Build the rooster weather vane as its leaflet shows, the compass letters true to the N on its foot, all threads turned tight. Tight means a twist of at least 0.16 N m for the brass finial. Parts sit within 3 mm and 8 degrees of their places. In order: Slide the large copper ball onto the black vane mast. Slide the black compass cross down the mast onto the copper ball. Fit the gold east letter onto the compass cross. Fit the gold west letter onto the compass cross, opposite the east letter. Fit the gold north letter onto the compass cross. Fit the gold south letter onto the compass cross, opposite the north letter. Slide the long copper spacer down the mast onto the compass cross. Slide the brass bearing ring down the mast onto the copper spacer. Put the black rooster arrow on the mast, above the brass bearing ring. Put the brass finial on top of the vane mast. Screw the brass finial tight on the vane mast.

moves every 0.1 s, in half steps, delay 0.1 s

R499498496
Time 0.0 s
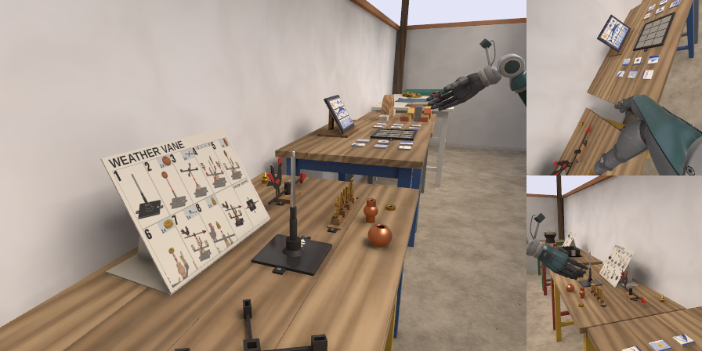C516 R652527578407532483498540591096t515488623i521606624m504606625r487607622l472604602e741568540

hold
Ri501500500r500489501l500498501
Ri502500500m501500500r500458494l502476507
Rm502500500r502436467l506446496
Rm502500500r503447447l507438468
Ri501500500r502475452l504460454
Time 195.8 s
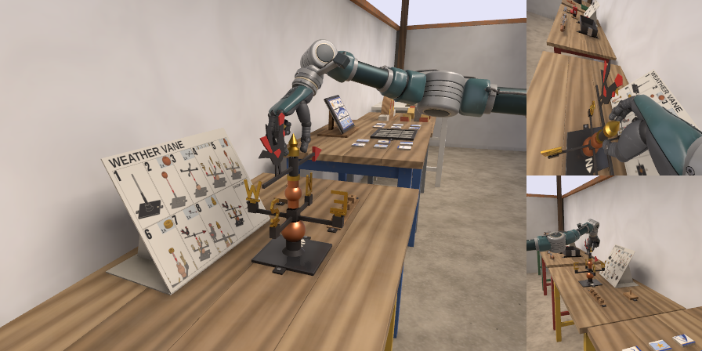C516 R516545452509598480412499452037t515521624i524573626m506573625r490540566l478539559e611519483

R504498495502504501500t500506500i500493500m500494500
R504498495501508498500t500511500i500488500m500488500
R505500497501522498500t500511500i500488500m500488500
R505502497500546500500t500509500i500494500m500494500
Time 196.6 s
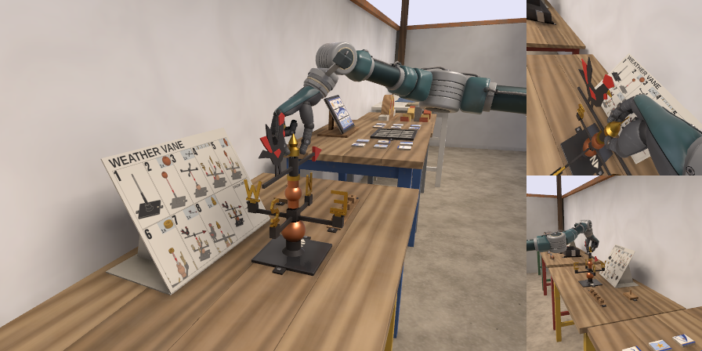C516 R517545451500598478400500498021t514529624i524564626m506566626r490540566l479539559e616517491

R505500495502592501500t502514496r500500497l501500497e486468469
R505500495501592502500r500500497
R505498495499592502500m500491497r500500497l501501498
R506496493500594500500r500500497l500500498e465480416
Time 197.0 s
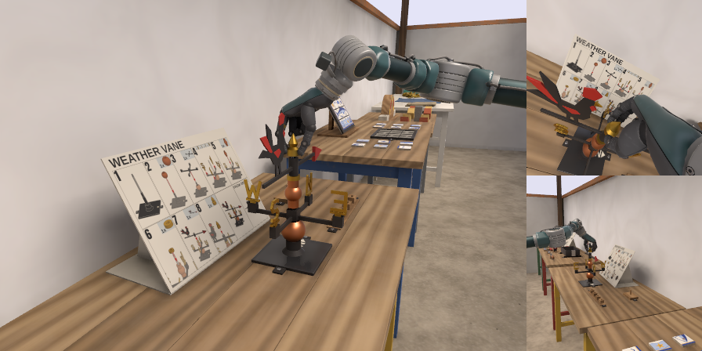C516 R517546450487598482420501561019t515529624i524564626m506565625r490540562l479539556e614511487

R504496493500588500500e464482405
R504496493501576502500r500500497l500500498
R506494493502552501500
R505496495500524500500
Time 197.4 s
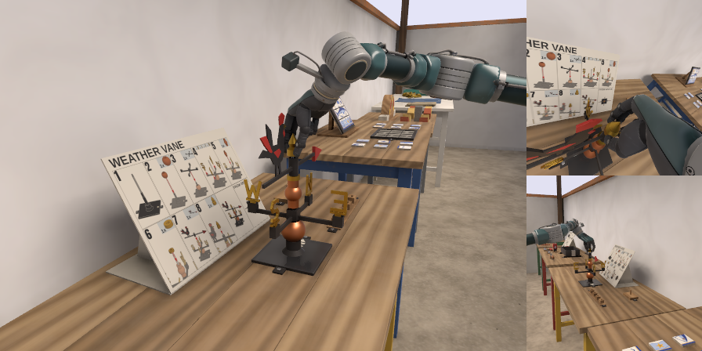C516 R517546450480598493472501596020t515529624i524564626m506565626r490540559l479539553e607508469

Rr500501499l500501499
hold
hold
Rt500507498i499495498m500496498
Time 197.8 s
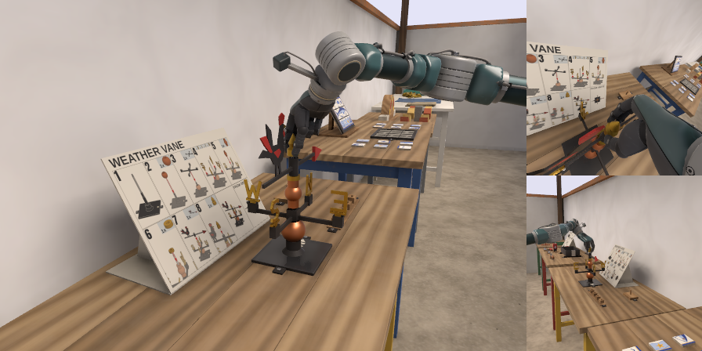C516 R517546450479598496483501599020t516529624i524564626m506564626r491540558l479541552e606508465

R503496497500490500500t499500500i500499500m500499500r500499500l500499500
R502496499501462498500t500499500i500501500m500501500
R502498501501430498500t500498500i500501500m500501500
R501500502499408498500t500498500i500502500m500502500e536510595
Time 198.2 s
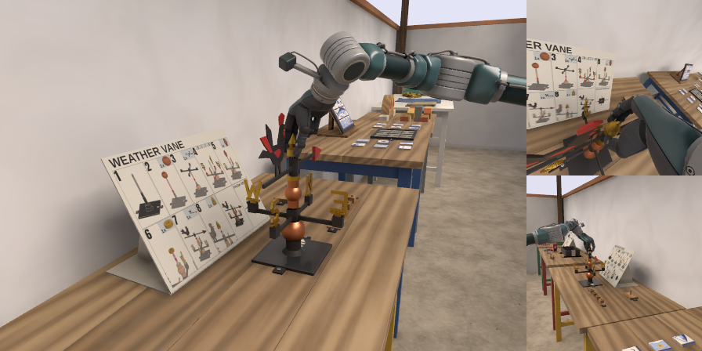C516 R517546450481598492465501594023t516528624i524566626m506566626r491540558l478540552e607508469

R499502502499396498500t500497500i500502500m500503500
R498502499501394498500t500493500i499508499m500507499r500500502l501500502
R498502499501396498500t500494500i499507499r500500505l501499505e525530553
R499500498498402499500i500505499
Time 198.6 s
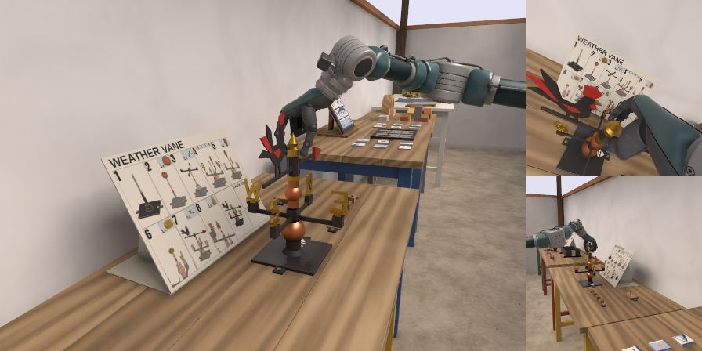C516 R517546451492598481410501544032t515523624i524571626m506571626r491539559l479540553e614512488

R498498499498408499500i500501500m500501500
R496498499498412499500r499500502l500500502
R497496497500416500500r499500502l500500502
R499498496500426500500
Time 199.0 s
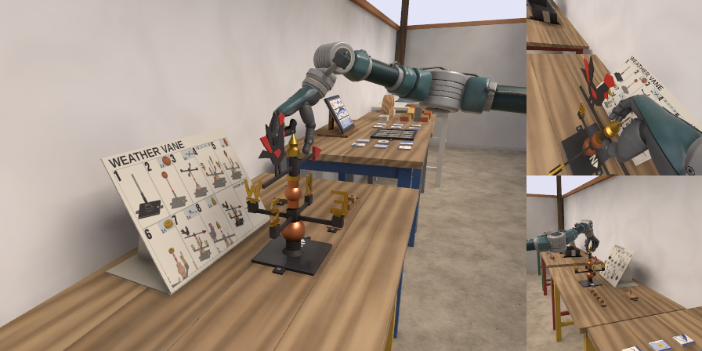C516 R517545451505598478402500478038t515521624i524574625m506573625r490539563l479539557e615518490

R503498497500456500500r500500502l500500502
R503498497502484501500r500501502
hold
hold
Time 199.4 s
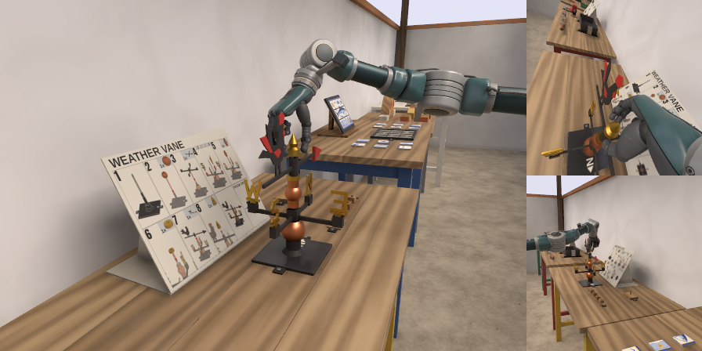C516 R516545451510598481412500452038t515520624i524574625m506573625r490540566l479539559e610518482

R502502501499504502500t500503500i500497500m500497500
R504502501498512501500t500508500i500491500m500491500
R504502501498534501500t500511500i500488500m500488500
R504500499500556500500t500511500i500489500m500489500e527492543
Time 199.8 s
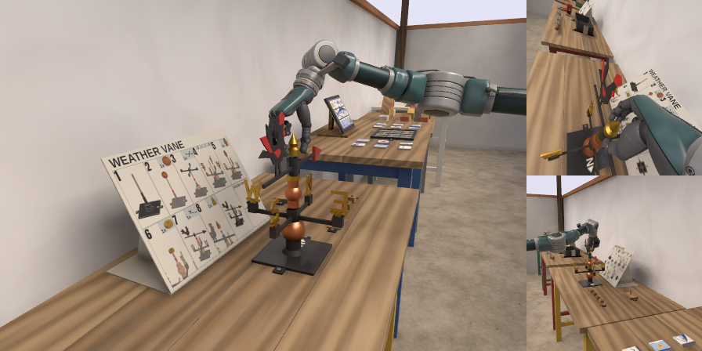C516 R517546452508597479409499459028t515525624i524568625m506568625r490540566l479539560e611519484

R507500498500572500500t500501499i500500499m500500499
R507502496500582500500t501506498i499498498m500499498r500500498l500501498
R505502495499588502500t502512496i498494497m500495496r500500497l501500497
R505498497499592502500t502513496i498492498m500493497
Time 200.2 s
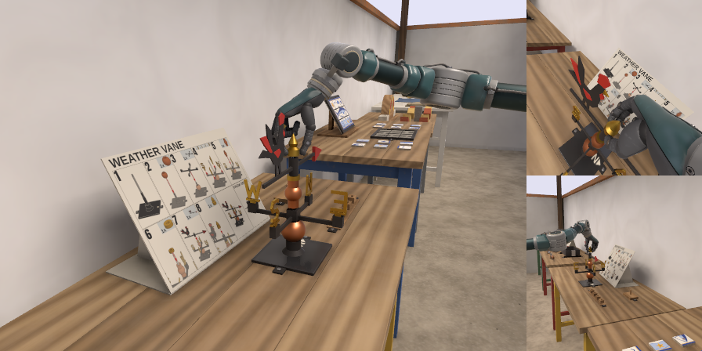C516 R517546451497597478401500512022t515529624i524566625m506566625r490540565l479539559e617516492

R503498497499594502500t502514496i499491498m500491497r500500497l501501497
R504496495499592502500r500500497l501500497e471470442
R504496495499592502500m500493498
R504494495499592502500r500500497l500500498
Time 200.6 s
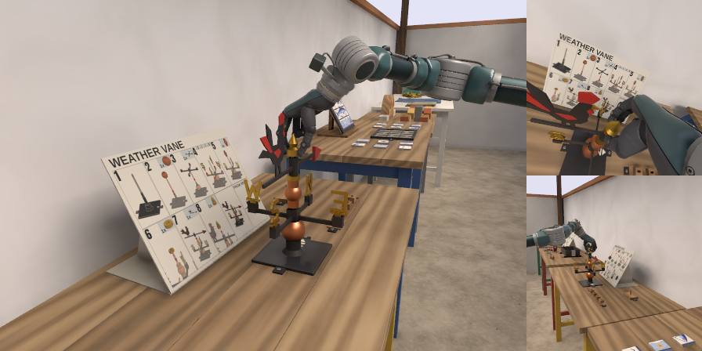C516 R517546451484597484431501572020t515529624i524565625m506564625r490540561l479540555e614510486

R504494495499582502500t502515496l500500498
R502494494500568500500
R503494497498542499500i498493498r500501498l500501498
R503494497
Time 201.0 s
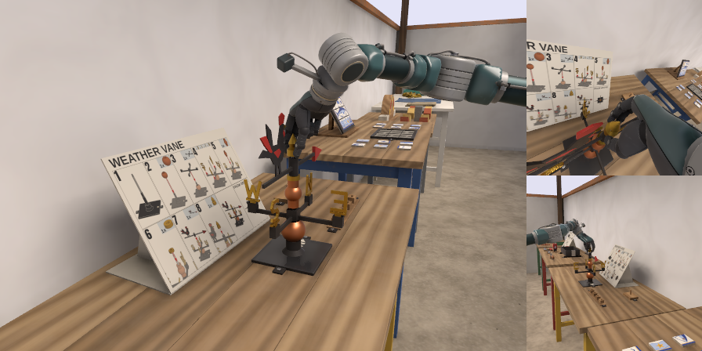C516 R517546450480598495480501598020t514529624i524564625m507564625r490540559l479539553e607508468

hold
Rt504515496r500501498l500501499
Rt503512497i499494499m499494498r500501499
Rt501505499i500498499m500498499
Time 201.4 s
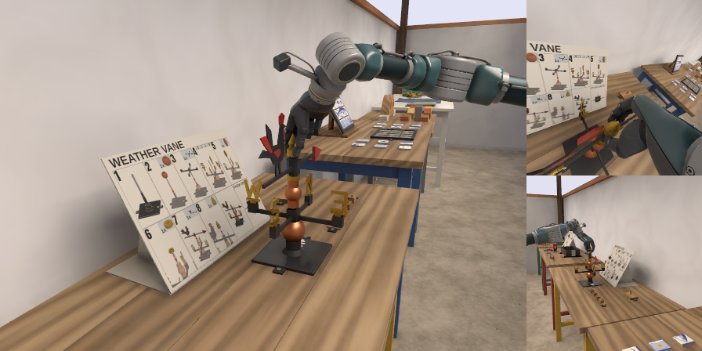C516 R517546450479598494482502598020t515529624i524565625m506564625r490541557l478541551e606508465

R502494499502494501500t500499500i500501500m500501500r500499501l500499501
R502496501502466501500t500499500e512492539
R501500502500436500500t500498500i500502500m500502500
R501504504499410498500t500498500i500502500m500502500
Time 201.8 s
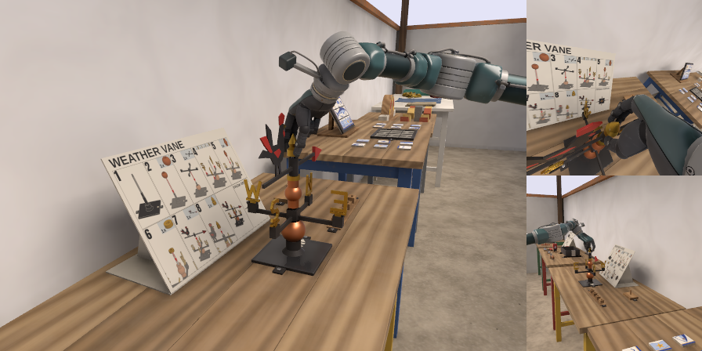C516 R517545450480598492466501594024t515527624i524566625m506566625r490540558l478540552e607507469

R501506502501396498500t499495500i500505500m500506500r500500501
R500504500501394498500t500494500i500506500m500506500r500500503l501499504e535526576
R498502499501398498500m500505500r500499504l501499503
R499500498500402500500t501498500
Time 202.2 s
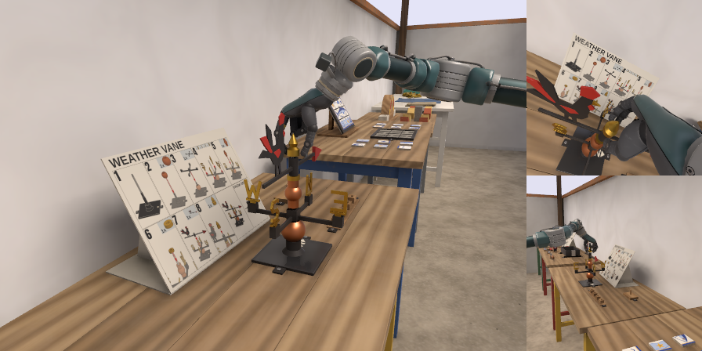C516 R517546451491598480411501546034t514522624i524571625m506572625r490540559l479539554e615511488

R499500498500406500500r500500505l500500502
R499500498500410500500
R497498497500414500500
R499498496500422500500l500500502
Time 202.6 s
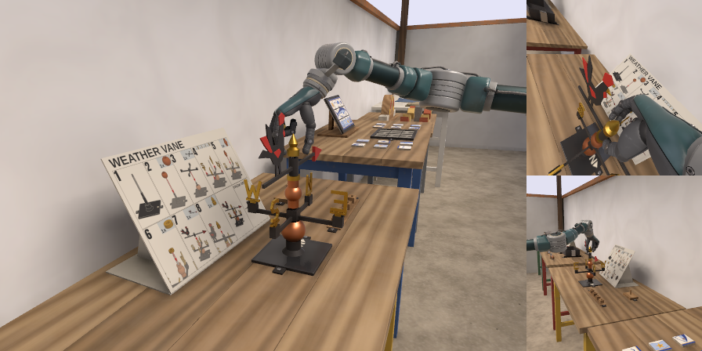C516 R517546452504598478402500480037t515521624i524573625m506573625r491540565l479539556e615517491

R501498496500452500500r500500501
R503500497
Rl500500502
hold
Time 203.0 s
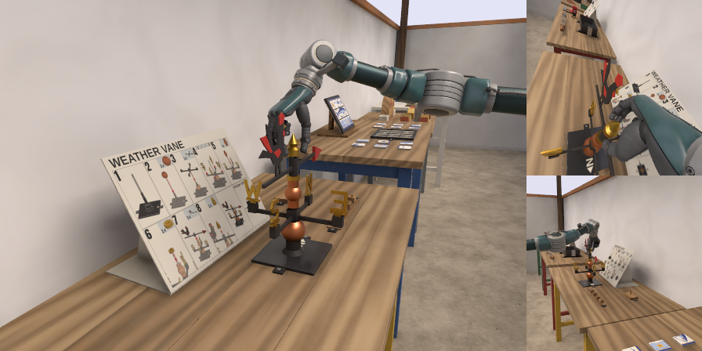C516 R516546451510597480412499453037t515521624i524573625m506573625r490540566l478539558e611518483

hold
Rm500499500
R501500496499504502500t500506500i500494500m500494500
R504500495499510502500t500511500i500489500m500488500
R505500497502532501500t500511500i500488500m500488500e517498530
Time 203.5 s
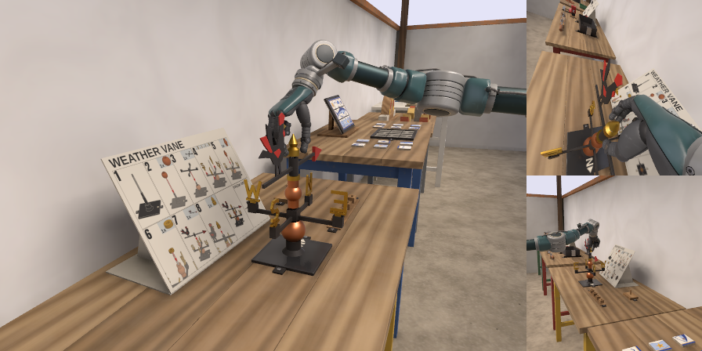C516 R516546451509597480411499454035t515522624i524572625m506572625r490540566l478539560e611519483

R505500497502556501500t500501500i500499500m500499500
R505502497500572500500t501506498i499499499m500498498r500500499l501500499
R505502497498582501500t502513496i498496498m500495496r500500497l501500497
R505498497498588501500t502515495i498493497m499492496e507466504
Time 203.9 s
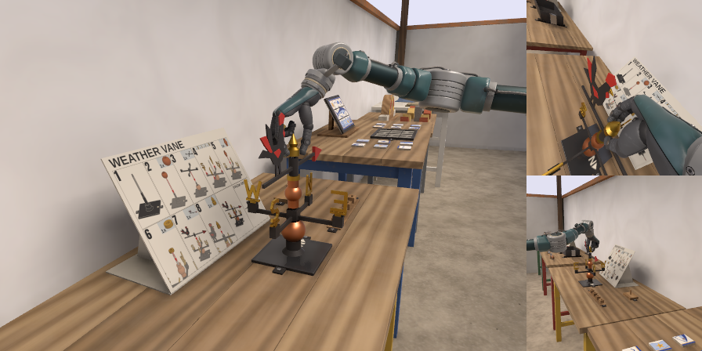C516 R517546451502598478401500488023t515528624i524566626m506566626r490540566l478539560e615517491

R505498495499592502500t502516495i499491497m499491497r500500497
R504498495499594502500t502515496i499491498r500500497l501500497
R504496495498594501500m500492498
R504494495498592501500r500500497e465476426
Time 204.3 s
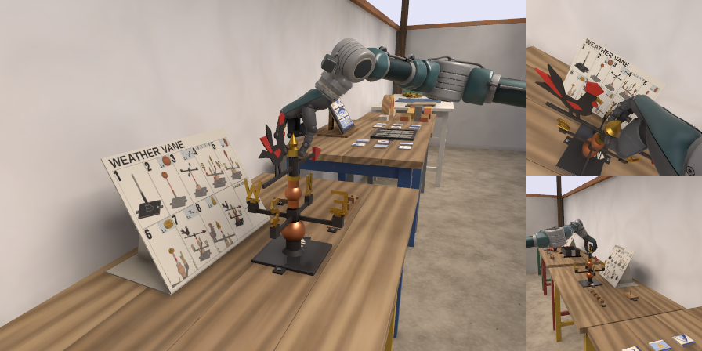C516 R517546451488598481415500552020t515530624i524565625m506564625r491540562l479539556e615511489

R504494493499590502500r499500497l500500498
R502494492500582500500
R502494492500570500500
R504494495500542500500t503516495i499493498m500493497r500501498l500501498
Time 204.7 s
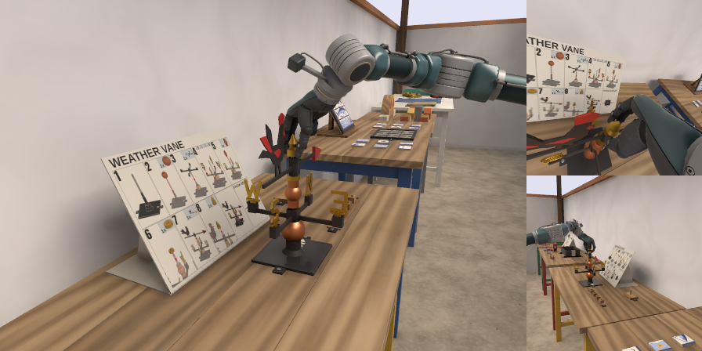C516 R517546450480598491464501593020t514529624i524564625m506564625r490540559l479539553e608507472

R503494497500516500500
hold
hold
R503494497498498499500t502509498i499496499m500496498r500501500
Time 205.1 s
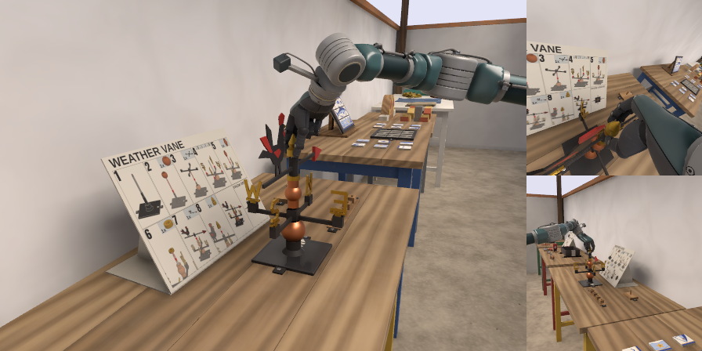C516 R517546450479598496482501598020t514529624i524564625m506564625r490540557l479540552e606507465

R503494497500492500500t500501500i500499500m500499500r500500501
R502496499500464500500t500499500i500501500m500501500r500499500e515494544
R501498502500432500500t500498500i500501500m500501500r500499500
R501502502501408498500t500498500i500502500m500502500
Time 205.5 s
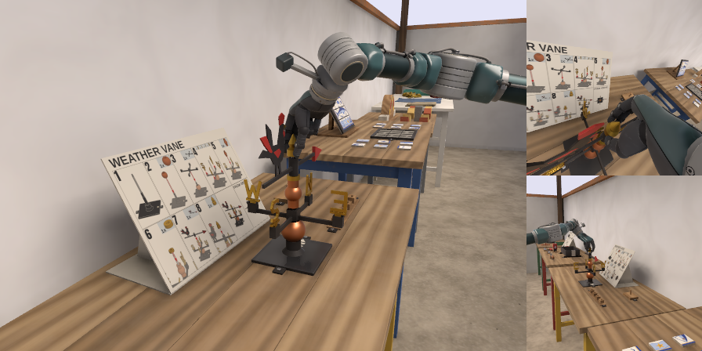C516 R517546450480598493471501596022t514528624i524565626m506566626r490540557l479540552e607507469

R499504502501396498500t500498500i500503500m500502500
R499504502501396498500t500493500i500507500m500507500r500500503l500500502e537526577
R500502500501398498500t501494500r500500504l500499503
R499502498501404498500t501496500r500500507l499501504
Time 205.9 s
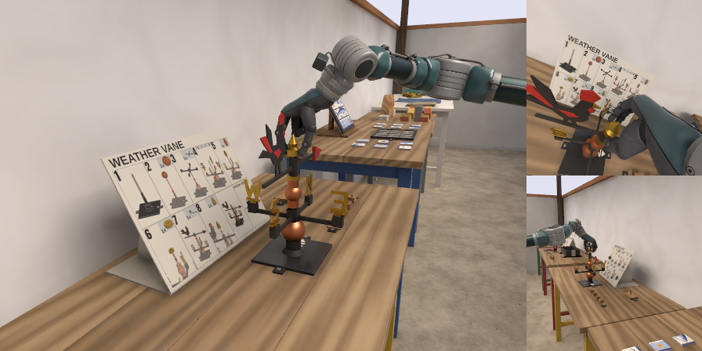C516 R517546451489598481415500552029t514525624i524569626m506569626r490540558l479540552e615510488

R497502497500410500500r500501504l500499505
R497500497500414500500r500501503
R499498498500414500500r500500502l501499503
R501498496500422500500
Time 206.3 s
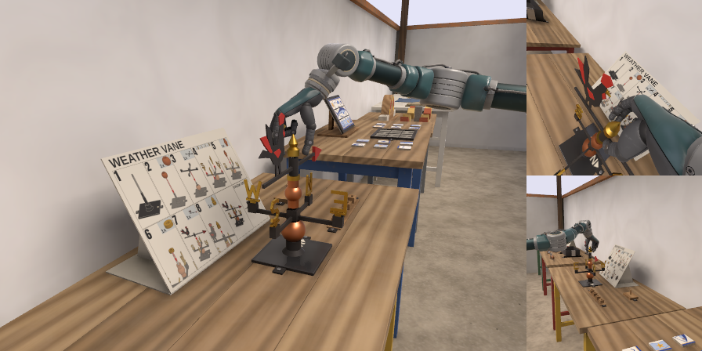C516 R516546451502598478401499487037t514521624i524573626m506573626r491540564l478539557e615517491

R501500496500454500500r500500502l500500502
Rl500500501
R504498499502498501500
hold
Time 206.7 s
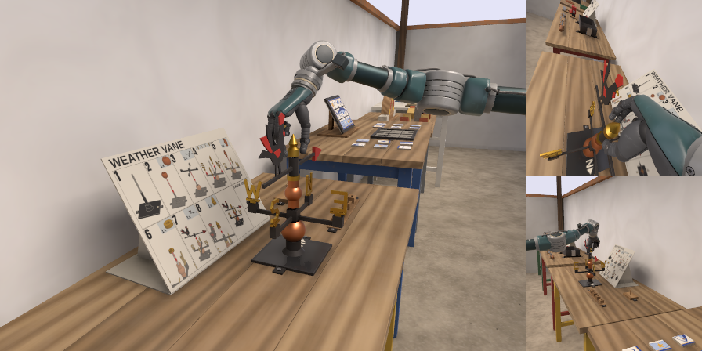C516 R516546451509597480412499453037t515521624i524573626m506573626r491540566l478539560e611518483

hold
R502500499500504500500t500503500i500495499m500496499
R504500499500512500500t500509500i500490499m500490499
R504500499500532500500t500512500i500487500m500487500e517496530
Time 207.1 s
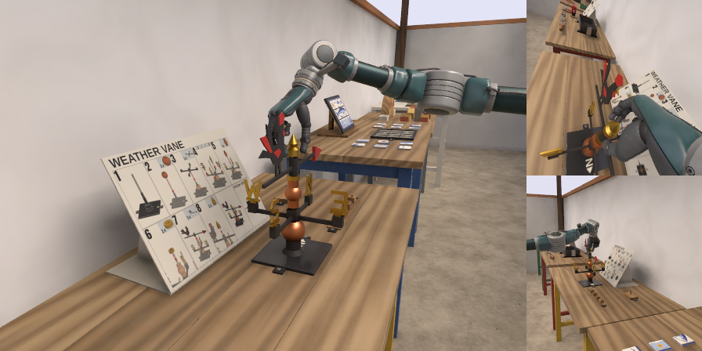C516 R516546451509598480411499454036t515521624i524572626m506573626r491540566l479539560e611518483

R505500497500554500500t500508500i500493500m500493500
R507500498500572500500t501502499i499501499m500501499r500500499
R507502498500584500500t502507497i498498498m500499497r500500497l500500498
R505502497499590502500t503513495i498494497m500495496l501500497
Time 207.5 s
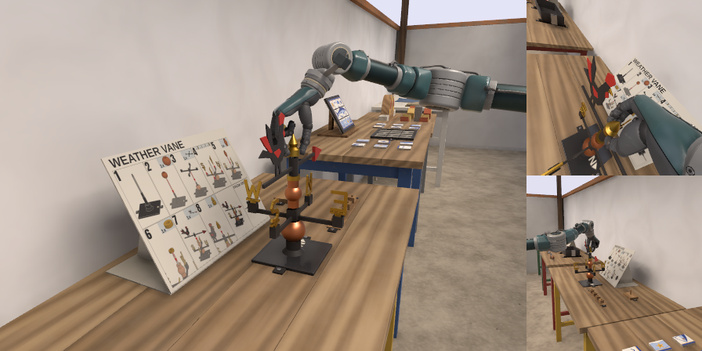C516 R517546451502598478401500488022t514528625i525565626m506565626r491540566l479539560e616516491

R504498495499592502500r500500497e493464479
R504496495499592502500t502513497i499491498m500493498r499500497l501501497
R504496495499592502500
R504494495499592502500r500500497l500500498e467478426
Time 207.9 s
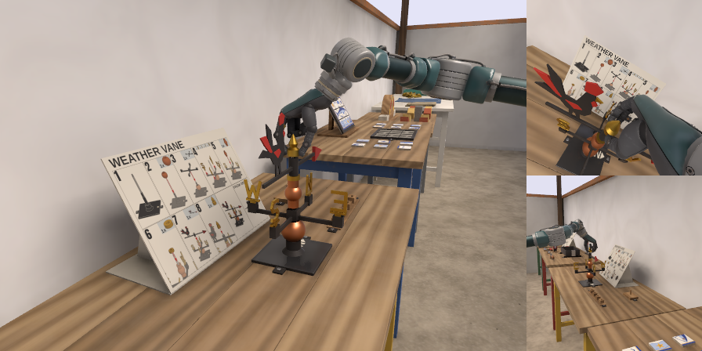C516 R517546451489598481415500552020t515530623i524565625m506565624r490540562l479539556e615509488

R504494495499592502500t502514496r500501497l500500498
R502494494499582502500
R502494494499568502500t503515496r500501497l500501498
R504494495500542500500
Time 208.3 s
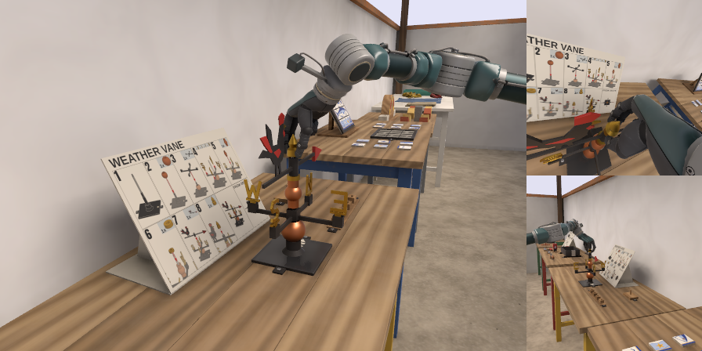C516 R517546450480598491464501593020t513529624i524564625m506564624r490541559l479540554e608506472

R503494497500516500500
Rr500501499l500501498
hold
hold
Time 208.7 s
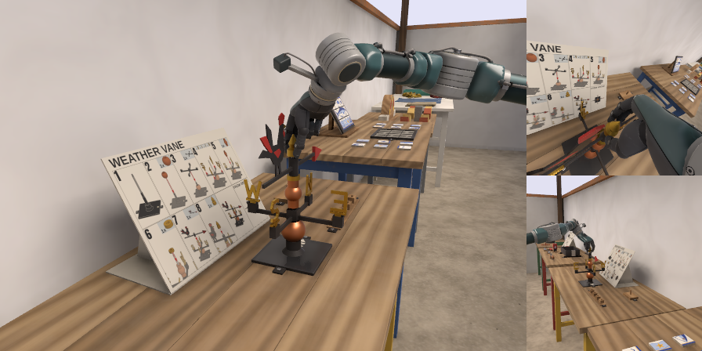C516 R517546450479598495482501598020t513529624i524564625m506564624r490541557l478541552e606507465

Rr499501499
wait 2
Rt502508498i499496499m500497499
R502494499500492500500t500501500i500499500m500499500r501500500
R502496501500464500500t500499500i500501500m500501500e515492544
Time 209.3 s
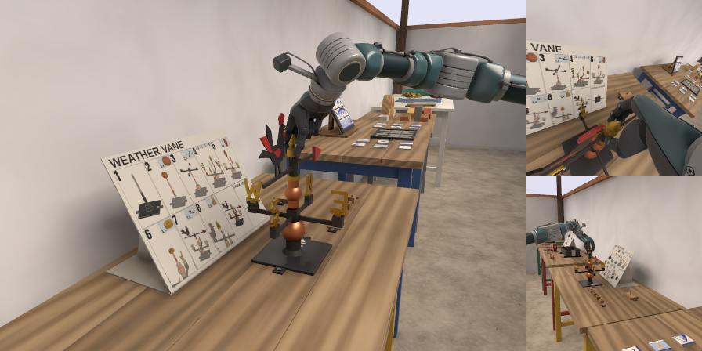C516 R517546450479598495481501598020t513529624i524565625m506564625r490543556l478542551e606507465

R501498502501432498500t500499500i500502500m500502500
R501502502501408498500t500498500i500503500m500502500
R501506502501396498500t500498500i500503500m500503500
R499504502501394498500t500494500i500506500m500506500r499499502l500500502e535526576
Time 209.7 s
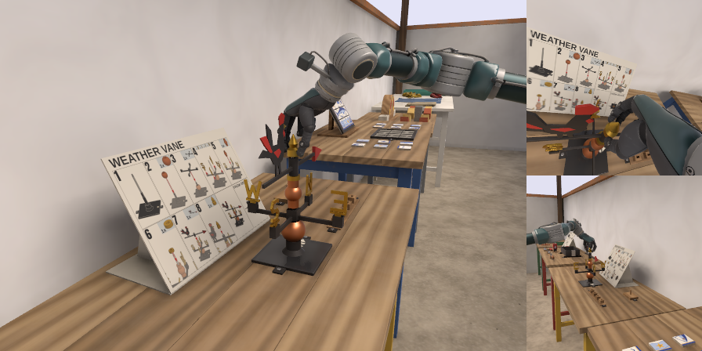C516 R517546451484598485433501575025t514526624i524567625m506567625r491543556l478542551e611506480

R498502499501398498500t501495500r499498506l500499503
R499500496499404498500r499500505l501498506
R499502496499410498500m500502500r500499503l500499504
R499502498500414500500r500500502
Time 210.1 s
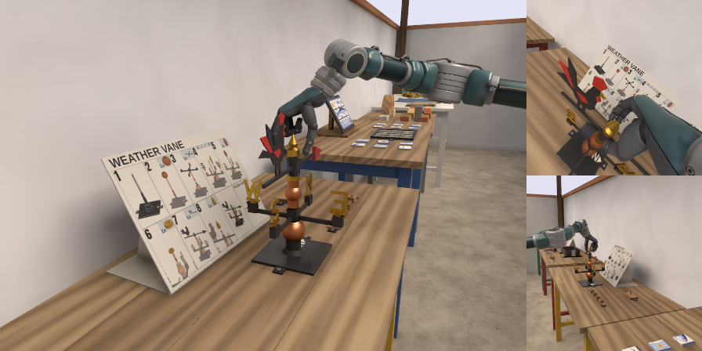C516 R517545451498598478401501511036t514521624i524572625m506572625r490541561l478540555e617512492

R499500498500416500500r500500502l500500502
R499498498500424500500r500500502
R501498496500452500500r500500502
Rr500500502l501500502
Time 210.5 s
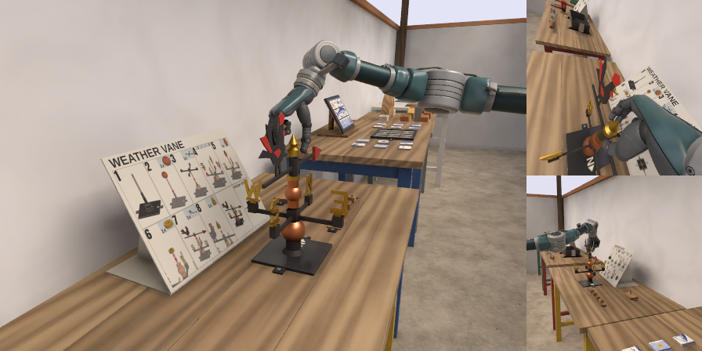C516 R516546452510597480410500456037t514521624i524573625m506573625r490541563l478540557e612517485

R504498499r500500502
hold
Rr500499501l500499501
Rr500499501
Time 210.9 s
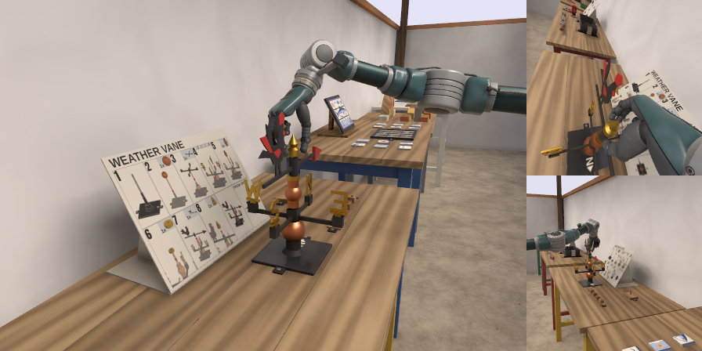C516 R517546452510598480412500453037t514521624i524573625m506573625r490541565l479540559e611517483

hold
hold
R503498497499502502500t501505500i499495500m500495500
R505498495499510502500t501511500i499489500m500490500
R505500497499532502500t500512500i500488500m500489500e519498534
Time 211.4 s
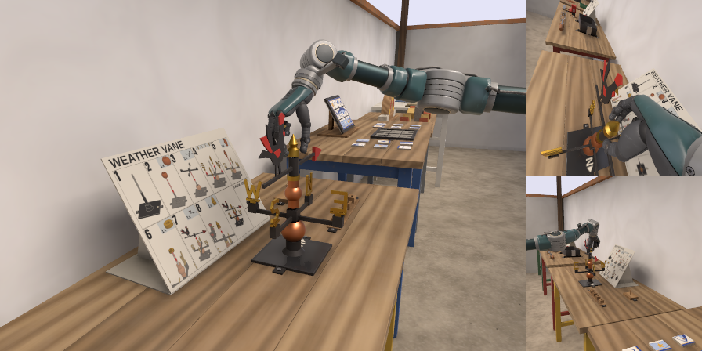C516 R516545451509598480411499453035t515522624i524572625m506572625r490540566l478539560e611518483

R505502497500554500500t500501500i500499500m501500500
R507502498500572500500t501504498i499500499m500500499r500500499l501500499
R507502498500584500500t502510496i498496497m500496497r500500497l501500497
R505500497499590502500t502515495i499493497m499493497
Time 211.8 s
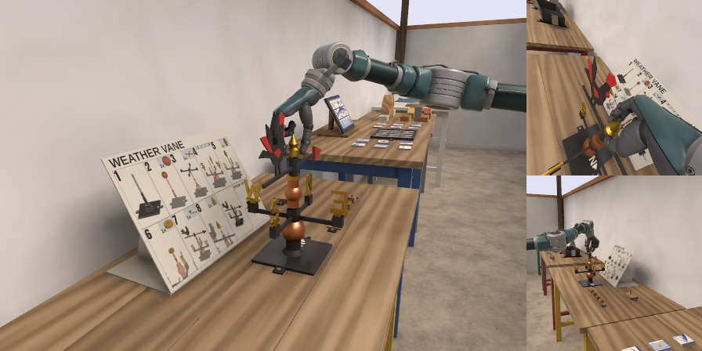C516 R517546451502598478401500488024t515528624i524566626m507567625r490540566l478539560e616516491

R505498495498592501500t501513497i499492498r500500497e497462482
R504496495498592501500i499491498m500494498r500500497l501501497
R504496495499592502500
R504494495499592502500t502514496i499490498m500494499r500500497
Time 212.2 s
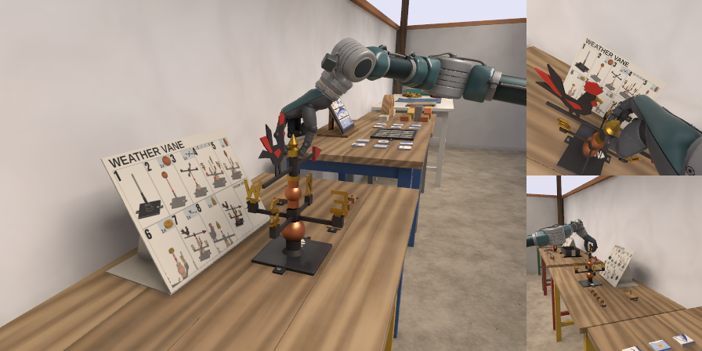C516 R517546451489597480415501552021t514530624i524566625m506566624r490540562l479539556e616508489

R504494495499592502500i499491498r500500497l500500498e464484413
R502494494499582502500
R502492494499568502500m500494498r500501497l500500498
R503494497500542500500
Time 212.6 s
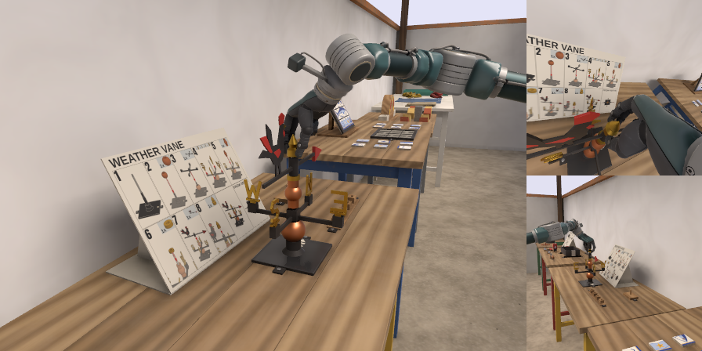C516 R517546450480598491464501593020t513530624i524565625m506565625r490540559l479540554e609505472

R503494497500516500500
Rt505515496r500501499l500501499
hold
Rt504512497i498493498m500495498
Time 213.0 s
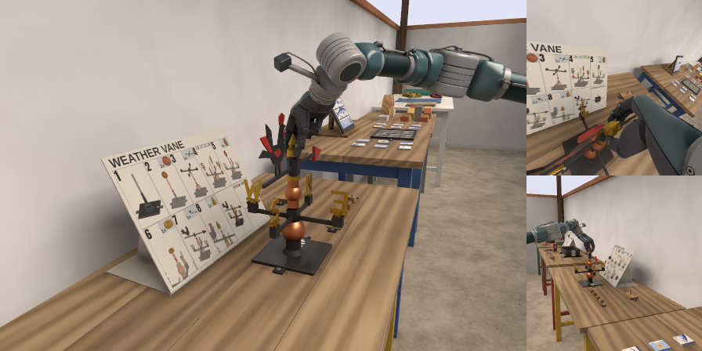C516 R517546450479598495482501598020t513530624i524565625m506565625r490541557l479540552e606506465

Rt501505499i499497499m500498499
R502494499500494500500t499500500i500501500m500501500r500499500l500499501
R502496501500466500500t500499500
R501500502500434500500t500498500i500502500m500502500e526498578
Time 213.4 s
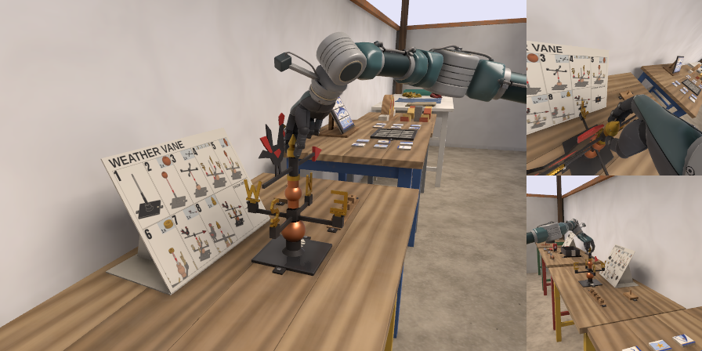C516 R517546450479598494480501598022t512529624i524566625m506566625r490541557l478541552e607505466

R501504504501410498500t500498500i500502500m500502500
R501504502501398498500t500495500i500505500m500505500r500500501
R500506500501394498500t501493500i500506500m500505500r500499503l501499504e536528579
R499504498501396498500t502494500m500504500r500501505l501499503
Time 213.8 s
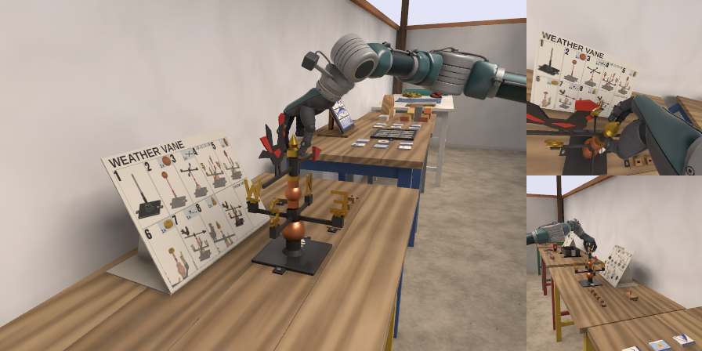C516 R517545451485597483428501569028t512526624i524569626m506569625r490540557l478540552e614507484

R499502498500402500500t502497500r500500504
R499500498500410500500r500499503l500500502
R499500498500414500500r499500502
R497500495500414500500r500500502l500500502
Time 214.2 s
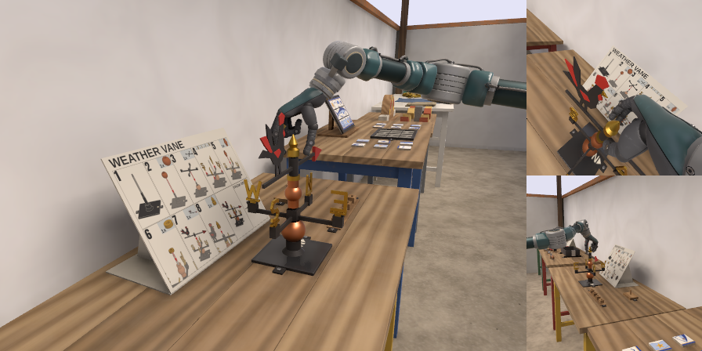C516 R517545451499598478400500504037t514520624i524573626m506573625r491540562l479539556e617514492

R499498498502420501500r500500502
R501498496502450501500r500500502l501500502
R503500497500482500500r500500502
hold
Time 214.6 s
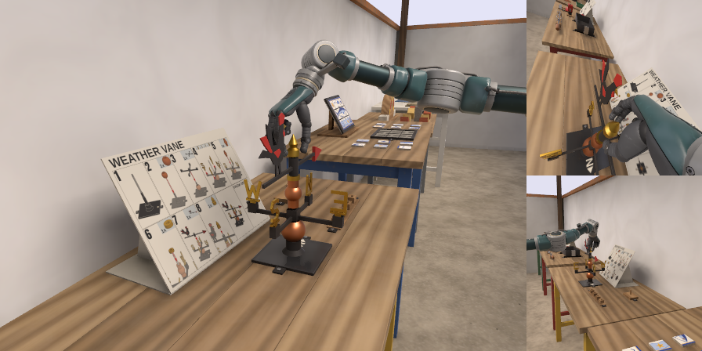C516 R516546451509598480412499453037t514520624i524573626m506573625r490540564l479539558e611517483

R504498499
Rt501503500i500497500m500497500l500500501
R503498497502504501500t501508500i500491500m500492500
R502500499502512501500t500512500i500488500m500488500
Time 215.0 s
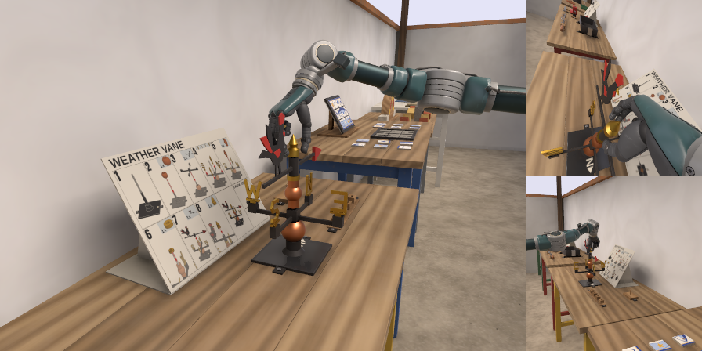C516 R517546451510597480412499452037t515521624i524573625m506572625r490540566l479539559e611517483

R504500499500532500500t500511500i500489500m500490500e519492530
R505500497500554500500t499500500i499498500m500499500
R506502500500574500500t502504498i499498498m500498498r500500499l500501499
R507504498499584502500t503510496i498494497m500494496r500500497l500500497
